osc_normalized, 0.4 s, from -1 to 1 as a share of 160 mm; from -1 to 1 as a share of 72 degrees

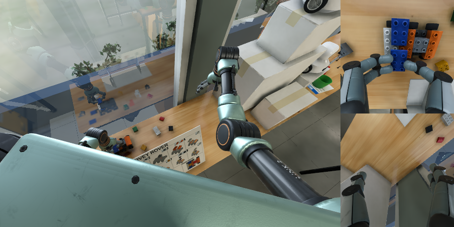R 614 -90 334, 0 0 -100, 0 100 0, 126, tips 0 -75 146, 12 74 147, -12 74 147. L 256 403 76, 1 -1 -100, 64 -77 2, 19, tips 0 21 130, 12 -15 131, -12 -15 131. Base. Camera 117 17 928, 47 11 -87, 24 -97 0

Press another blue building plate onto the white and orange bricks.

[0.000, 0.000, 0.000, 0.000, 0.000, 0.000, -1.00, 0.000, 0.000, 0.000, 0.000, 0.000, 0.000, 0.000, 0.000, 0.000, 0.007, 0.009, -0.038, 0.000, 0.000, 0.000, 0.93, 0.000, 0.000, 0.000, 0.000, 0.000, 0.000, 0.000, 0.000, 0.000, 0.000, 0.000, 0.000]
